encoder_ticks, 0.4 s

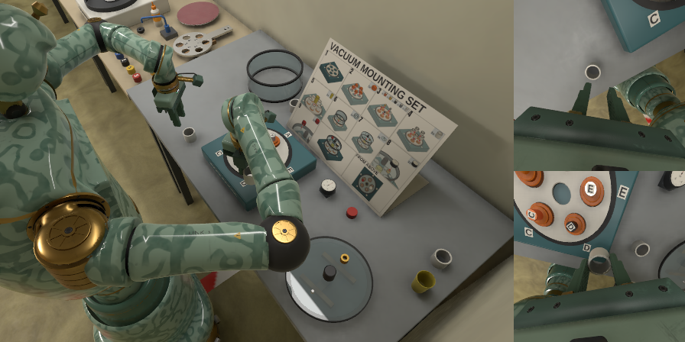R joints 91 36 -84 112 -133 115 7, 444 -130 127, 0 -1 -100, 51 -86 0, 37. L joints 79 46 -75 128 122 -123 78, 383 172 115, 1 0 -100, -69 -72 -1, 30. Torso joints 296. Base. Camera 209 -588 842, 28 51 -81, 83 -55 -6
3086,2455,1089,3320,531,3355,2126,37,2951,2573,1200,3508,3438,648,2939,30,296,0,0,2048

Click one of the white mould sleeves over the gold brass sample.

3139,2262,1083,3090,552,3364,2087,26,2950,2573,1201,3508,3438,649,2938,30,296,0,0,2048
